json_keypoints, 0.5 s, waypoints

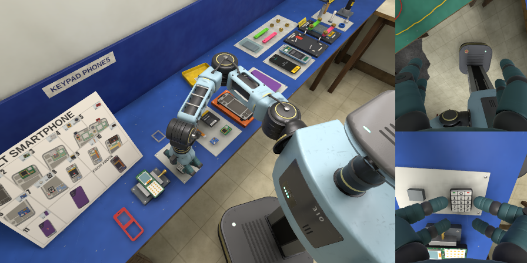R 370 -280 835, 0 0 -100, -56 83 0, 31, tips 19 -24 109, 19 23 109, -19 23 109, -19 -23 109. L 363 194 1124, 0 0 -100, 0 -100 0, 112, tips 19 66 131, 19 -66 131, -19 -66 131, -19 66 131. Base. Camera 434 82 1600, -17 -53 -83, -96 28 2
{"right": {"points": [370.0, -279.5, 955.3, 384.0, -300.8, 835.4, 355.8, -258.7, 835.3], "thumb": [18.5, -23.6, 109.4], "index": [18.6, 23.3, 109.0], "middle": [-18.6, 23.4, 109.2], "ring": [-18.6, -23.0, 108.6]}, "left": {"points": [362.9, 193.8, 1244.0, 362.7, 128.0, 1124.0, 362.7, 259.7, 1124.0], "thumb": [18.6, 66.1, 131.0], "index": [18.6, -66.1, 131.0], "middle": [-18.6, -66.1, 131.0], "ring": [-18.6, 66.1, 131.0]}, "base": [0.0, 0.0, 0.000]}

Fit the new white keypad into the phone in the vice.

{"right": {"points": [370.2, -279.6, 929.7, 384.1, -301.2, 809.7, 355.8, -258.2, 809.7], "thumb": [18.5, -23.8, 109.5], "index": [18.6, 24.3, 109.0], "middle": [-18.6, 24.4, 109.2], "ring": [-18.6, -24.0, 109.6]}, "left": {"points": [363.1, 194.0, 1243.8, 362.9, 128.1, 1123.9, 362.8, 259.8, 1123.8]}, "base": [0.2, 0.0, 0.000]}
